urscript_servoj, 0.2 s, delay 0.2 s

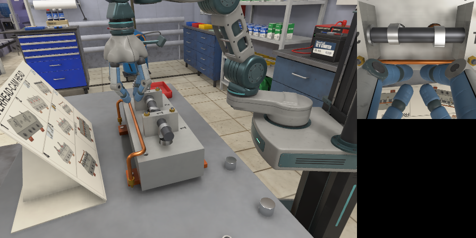R joints 18 -50 21 71 -6 88 -30, 567 169 188, -1 0 -100, 38 92 -1, 21, tips 0 -20 158, 20 0 158, 0 20 158, -20 0 158. Torso joints 544. Base. Camera 386 738 413, 8 -88 -47, -100 -8 -3
servoj([0.3213, -0.8651, 0.3732, 1.2454, -0.1029, 1.5334, -0.5304])
rq_move(221)
set_thumb([0.000, -0.020, 0.158])
set_index([0.020, 0.000, 0.158])
set_middle([0.000, 0.020, 0.158])
set_ring([-0.020, 0.000, 0.158])
set_torso([0.544])
set_base([0.000, 0.000, 0.0000])

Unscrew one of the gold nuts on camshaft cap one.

servoj([0.3665, -0.9366, 0.3860, 1.1943, -0.0408, 1.5612, -0.5670])
set_torso([0.543])
set_base([0.000, 0.000, -0.0001])
